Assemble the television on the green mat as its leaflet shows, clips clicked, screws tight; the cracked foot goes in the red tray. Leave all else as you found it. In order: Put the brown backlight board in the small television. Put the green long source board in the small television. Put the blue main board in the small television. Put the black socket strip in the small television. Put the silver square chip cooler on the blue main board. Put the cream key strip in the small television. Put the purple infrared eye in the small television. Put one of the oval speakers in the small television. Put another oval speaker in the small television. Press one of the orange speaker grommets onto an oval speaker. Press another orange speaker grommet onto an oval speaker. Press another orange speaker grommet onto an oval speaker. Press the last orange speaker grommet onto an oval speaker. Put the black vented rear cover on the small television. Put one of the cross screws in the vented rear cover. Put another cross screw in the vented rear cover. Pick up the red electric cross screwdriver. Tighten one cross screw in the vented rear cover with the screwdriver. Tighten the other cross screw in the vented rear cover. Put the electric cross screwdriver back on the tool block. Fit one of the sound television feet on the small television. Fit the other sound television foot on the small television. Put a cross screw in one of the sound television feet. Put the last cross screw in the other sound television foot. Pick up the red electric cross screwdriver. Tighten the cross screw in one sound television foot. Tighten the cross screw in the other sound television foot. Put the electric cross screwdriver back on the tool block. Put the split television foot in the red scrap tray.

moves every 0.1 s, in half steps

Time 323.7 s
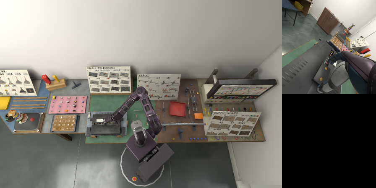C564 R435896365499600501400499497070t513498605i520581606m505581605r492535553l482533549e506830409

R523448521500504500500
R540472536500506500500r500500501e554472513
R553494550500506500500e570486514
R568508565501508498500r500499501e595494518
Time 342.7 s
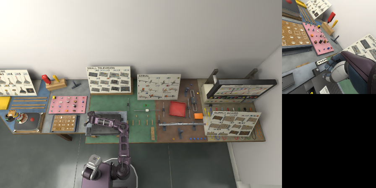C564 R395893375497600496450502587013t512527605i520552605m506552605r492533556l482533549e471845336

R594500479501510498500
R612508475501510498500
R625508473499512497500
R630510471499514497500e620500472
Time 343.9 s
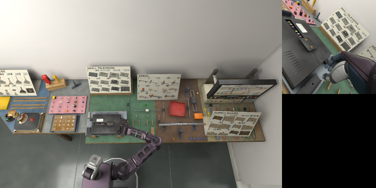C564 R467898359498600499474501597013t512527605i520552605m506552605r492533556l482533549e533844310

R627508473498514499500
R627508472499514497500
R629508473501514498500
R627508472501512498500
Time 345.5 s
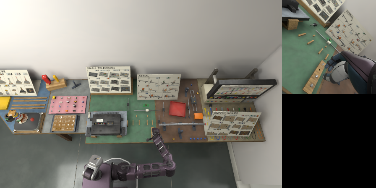C564 R535910345500600500498500600013t512527605i520552605m506552605r492533556l482533549e553832266

R498504499
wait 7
R497498501
hold
hold
R497500501
hold
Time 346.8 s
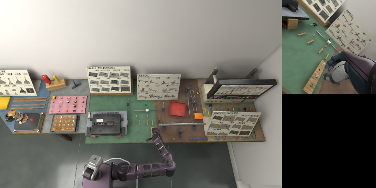C564 R535910345500600500498500600013t512527605i520552605m506552605r492533556l482533549e553832267

hold
R498508499t500496500i500503500m500503500
R496518498
R496536498
R496550498
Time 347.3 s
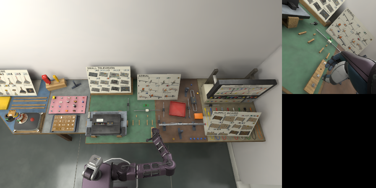C564 R535913345500600500498500600019t512523605i520555605m506555605r492533556l482533549e552833268

R496558495
R497554496
R498540499
R498526499
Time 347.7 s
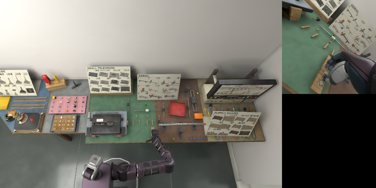C564 R534924345500600499498501600020t512523605i520555605m506555605r492533556l482533549e552837272

R498512499
hold
hold
hold
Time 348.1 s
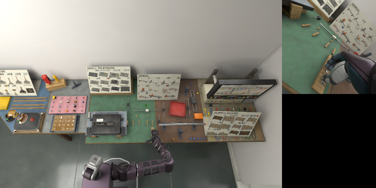C564 R534925344500600500498500600020t512523605i520555605m506555605r492533556l482533549e551838273

hold
Rt501507500i500496500m500495500
hold
Rt500507499i500496500m500495500
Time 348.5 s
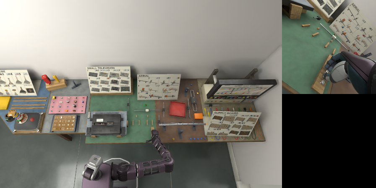C564 R534925345500600500498500600012t513527605i520553605m506552605r492533556l482533549e551838273

Rt500506499i500496500m500495500
Rt500505500i500496500m500495500
Ri500496500m500494500
Rt500499500i500495500m500496500
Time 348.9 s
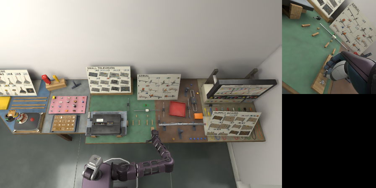C564 R534925345500600500498500600003t513532605i520548605m506546606r492533556l482533549e551838273

R498500499t500504499i499499500m499498499
Rt500505498r500500498l501500499
Rl501500498
Rt501506498i500497499m500499499r500500498
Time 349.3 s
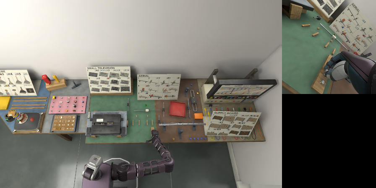C564 R534925344500600500498500600002t512533604i520549606m505546605r492533554l482533548e551838273

Rr500500498
hold
hold
R498488499
R498472499
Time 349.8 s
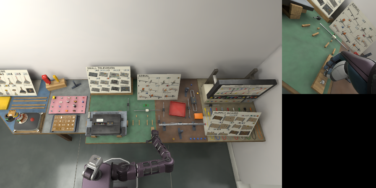C564 R534925344500600499498501600001t513534604i521549606m505545605r492533553l482533547e551838273

R498446499
R496424500t500504499i499496498m500499500r500501499l500501499
R487408504
R475408509
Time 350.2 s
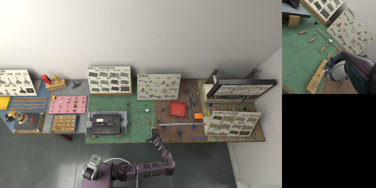C564 R534912345500600500498500600001t512533604i521548605m505545605r492534552l482534547e553833267

R459424517
R445446523
R433468528
R427480532
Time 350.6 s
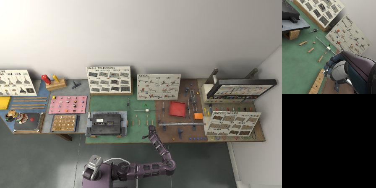C564 R525900349500600500498500600001t512533604i521548605m505545605r492534552l482534547e552832269

R421486535502500501500e491516556
R415490537e485514567
R404490542
R392490547
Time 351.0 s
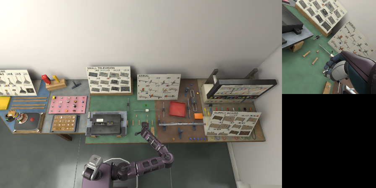C564 R509898356500600500498500600001t512533604i520548605m505545605r492534552l482534547e550835282

R384490550
R381490551
R381488551t502504499i499497500e437518605
R384488550
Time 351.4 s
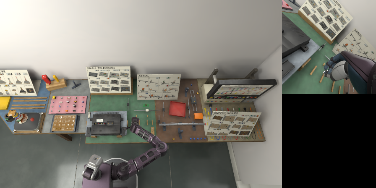C564 R486896366500600500498500600001t512534604i521548605m505546605r492534552l482534547e540840302

R391488545
R400492540
R420496533
R437502526
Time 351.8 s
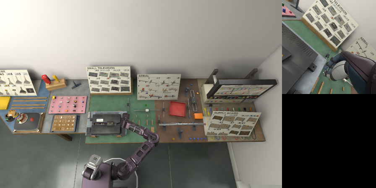C564 R468895375500600500498500600001t513534604i520548606m505545605r492534552l482534547e527843317

R456518515
R470534509
R487540504e486518506
R496534500e495510502
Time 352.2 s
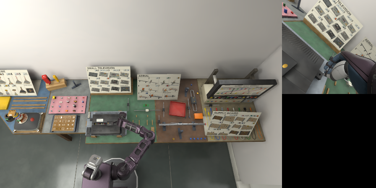C564 R461900378500600500498500600001t513534604i520548606m505545605r492534552l482534547e521846321

R499520497
hold
hold
hold
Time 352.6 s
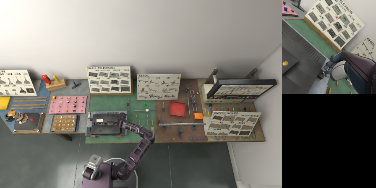C564 R461903378500600500498500600001t513534604i520548606m505545605r492534552l482534547e521847321

hold
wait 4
R497500496501500503500
R497500494503500504500
R497502494503500504500t499503499
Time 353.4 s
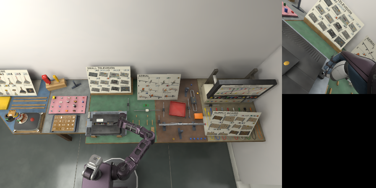C564 R461903377498600501498499600001t513534604i520548606m505545605r492534552l482534547e521847320

R497504496
R499508497
R498508499
R498508499
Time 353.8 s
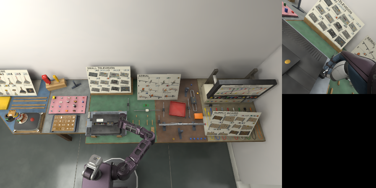C564 R461904377498600501498499600001t512533604i520548606m505545605r492534552l482534547e521848320

hold
R500504500
hold
R500502500
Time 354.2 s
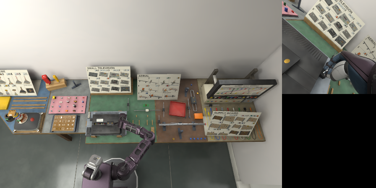C564 R461905377498600501498499600001t512533604i520548606m505545605r492534552l482534547e521849320

R500502500t502504499
R500502500
hold
R498502499
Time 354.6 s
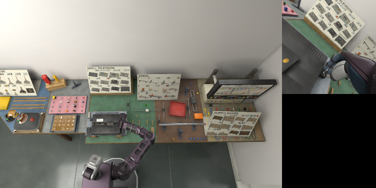C564 R461906377498600501498499600001t513533604i520548606m505545605r492534552l482534547e521849320

hold
R497502496
R497502496
hold
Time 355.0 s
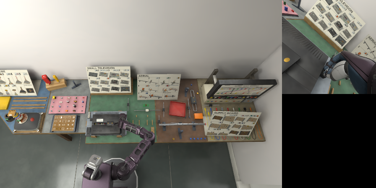C564 R461906377498600501498499600001t513533604i520548606m505545605r492534552l482534547e521849320

R498502499
R498502499
R498502499
hold
hold
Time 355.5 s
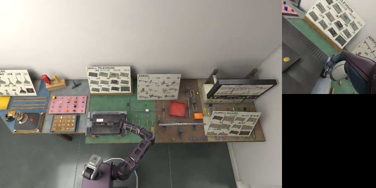C564 R461907377498600501498499600001t513533604i520548606m505545605r492534552l482534547e521850320

hold
hold
hold
R499500497
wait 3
Rt500502500i499498500
Rt500499500i500499500m500499500
Rt500498500i500502500m500502500
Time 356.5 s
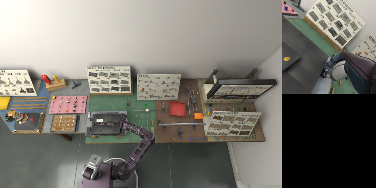C564 R461907377498600501498499600001t513533605i520548606m505545605r492534552l482534547e521850320

Rt500496500i500504500m500505500
Rt500494500i500506500m500507500r500500501l500500501
Rt500495500i500504499r500500502
Ri500501499
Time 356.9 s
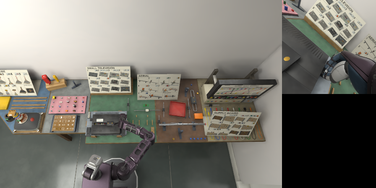C564 R461907377498600501498499600012t512527605i520553606m505551605r492534553l482534547e521850320

Rt500499500r500500502l500500501
R496494498i500499500l500500501
R496488498l500500501
R496474498r500500501l500500501
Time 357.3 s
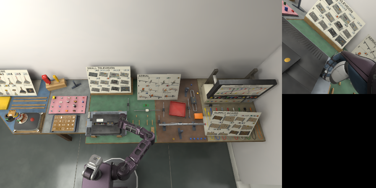C564 R461906377498600501498499600014t512526605i520553605m505552605r492534554l482534548e521849320

R499458497
R499444497l500499501
R499440497
R498448499
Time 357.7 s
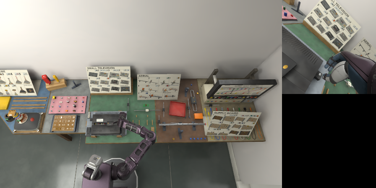C564 R461896377498600502498498600014t512526605i520552605m505552605r492534555l482533550e522845320

R498464499
R498478499
hold
hold
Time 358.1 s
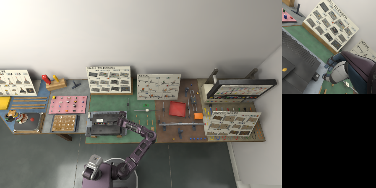C564 R461892377498600501498499600014t512526605i520552605m505552605r492534555l482533550e523843320

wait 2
Rt500496500i500505501m500502500r500499501
Rt500485502i500517503m500511502r499498512l501498505
Rt500473501i499529501m499524502r498510535l501501523
Rt500469498i498529498m499528501r497537545l497521539
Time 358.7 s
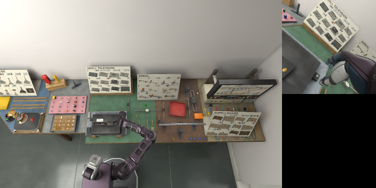C564 R461892377498600501498499600052t512507607i520575608m505569608r491535580l483531565e523843320

Rt500477496i497520496m498526498r498552534l493550532
Rr499542513l493550514
Rr500525500l497534497
Rr500512498l500513496
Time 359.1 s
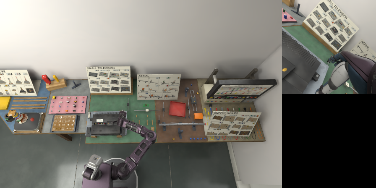C564 R461892377498600501498499600081t512490603i518589604m503589605r489586603l476583588e523843320

Rl501504498
Rl501501499
Rl500502499
Rt500503501i500498501m500498500r500497500l500497502
R497492501t500509502i500491501m500494500r500492500
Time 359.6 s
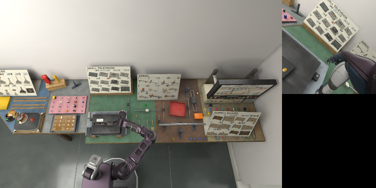C564 R461892377498600501498499600081t512491603i517588605m503588605r489588603l476585587e523843320

R494482503t501517503i500495502m500497501r500494500l500497502e497484505
R490460511t501507501i500495500m500495500r500496500l500497501e494466511
R485440517t500502500i500497500m500496500r500496500l500497501e485440519
R481418524i500499499e482414522
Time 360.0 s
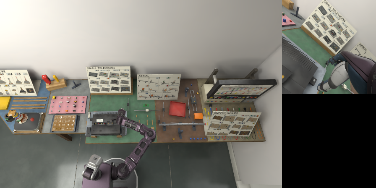C564 R460884380498600501498498600067t513501605i517578607m503582605r489581602l477580589e522837322

R476402528500502500500m500496500r500497500
R471398539e458406523
R462406550498504499500e447412524
R455426565499504497500
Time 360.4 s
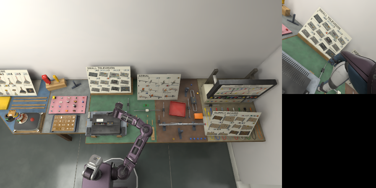C564 R454865388498600501500499600067t512500605i517579607m503579606r489580602l477580589e514819327

R445448575499504497500t500512501i500502500m500497500
R438472585501504498500t500500499i500507498m500500499
R434488592501506498500t500498499i500503498
R437498587501506498500t500494499i500501499m500501500
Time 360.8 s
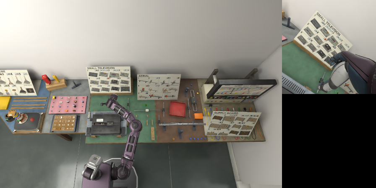C564 R444860403499600500503500600065t512503605i517583606m503578605r489580602l477580589e495817334

R444500577i500497500
R457500557503504499500l501498501
R473502535i500496500
R486502518
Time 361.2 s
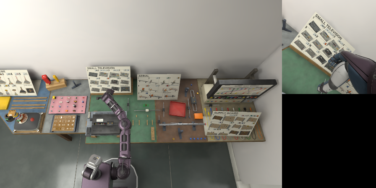C564 R435860416500600500506500600066t512500604i517579606m503578605r489580602l477579590e476819338

R495502506l500501500
hold
hold
hold
B502502501
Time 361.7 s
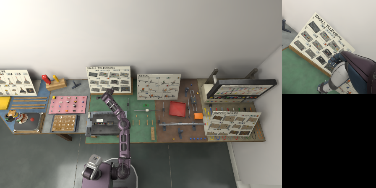C564 R435860416500600500506500600066t512500604i517578606m503578605r489580602l477580590e475820338

B506506504
B512513507
B518519510
B524525513
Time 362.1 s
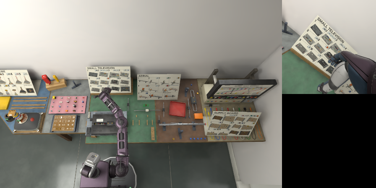C564 R428860420499600501504499600066t512500604i517578606m503578605r489580602l477580590e468820343

B529531517
B534536520
B538540522
B541544524
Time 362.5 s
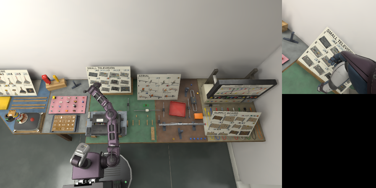C564 R402860434499600501498499600066t512500604i517578606m503578605r489580602l477580590e447820358

B544548525
B547550527
B548552528
B548553529
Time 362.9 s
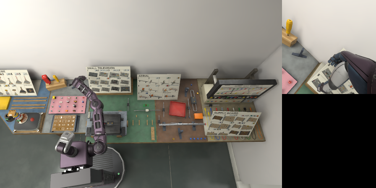C564 R371860448500600500491499600066t512500604i517578606m503578605r489580602l477580590e417820378

B549553529
B549553528
B547551527
B546550527
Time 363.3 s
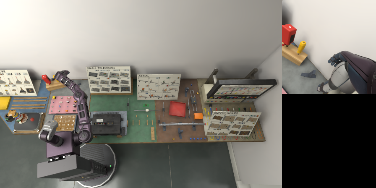C564 R331860462500600500483500599066t512500604i517578606m503578605r489580602l477580590e383820396

B543546525
B540543523
B536538521
B531533518
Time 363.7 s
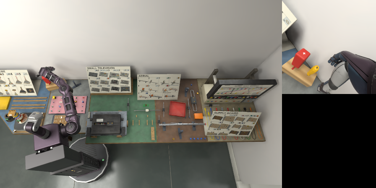C564 R292861472500600500475500597066t512500604i517578606m503578605r489580602l477580590e354820408

R502498496500500500500 B526528515
B522523512
B516517509
B510510506
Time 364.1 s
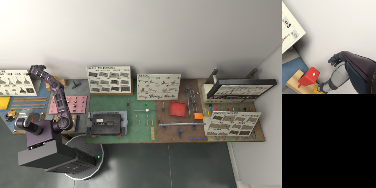C564 R273861475500600500472500596066t512500604i517578606m503578605r489580602l477580590e337820414

hold
hold
hold
hold
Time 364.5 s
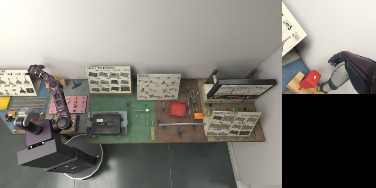C564 R272860476500600500471500596066t512500604i517578606m503578605r489580602l477580590e335820415

hold
hold
hold
hold
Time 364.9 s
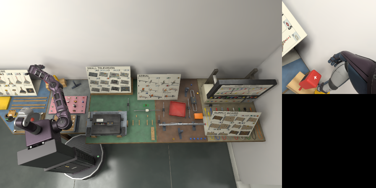C564 R271861476500600500471500596066t512500604i517578606m503578605r489580602l477580590e335820415

hold
hold
R497504494
R496512491
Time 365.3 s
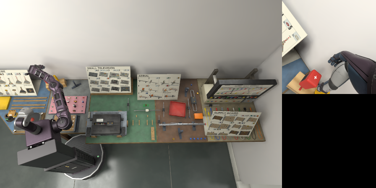C564 R271861475500600500471500596066t512500604i517578606m503578605r489580602l477580590e335820415

R493522487
R490528486500498500500
R490526486
R493518487
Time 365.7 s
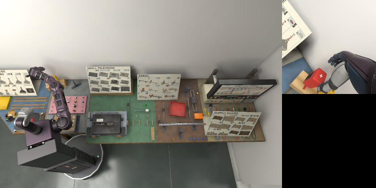C564 R270866473500600500470500596066t512500604i517578606m503578605r489580602l477580590e335822415

R497508494
hold
R497500496
hold
hold
